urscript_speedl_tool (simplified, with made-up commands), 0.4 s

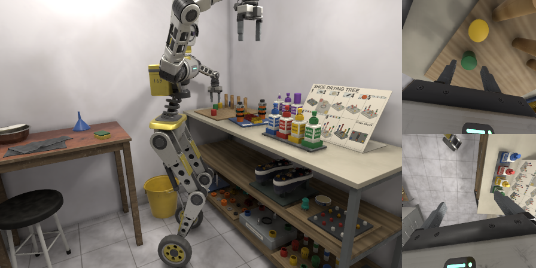R 207 -60 1141, 0 100 0, 72 0 69, 110. L 102 367 2092, 0 100 0, 84 0 -54, 56. Base. Camera 1231, -1 30 96, 100 4 0

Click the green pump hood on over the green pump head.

right: speedl(in_tool([0.000, 0.000, 0.000, 0.00, 0.00, 0.00]), a=5)
right: rq_move(0)
left: speedl(in_tool([0.001, -0.002, 0.022, 0.00, 0.00, 0.00]), a=5)
left: rq_move(124)
set_base([0.000, 0.000, 0.000])
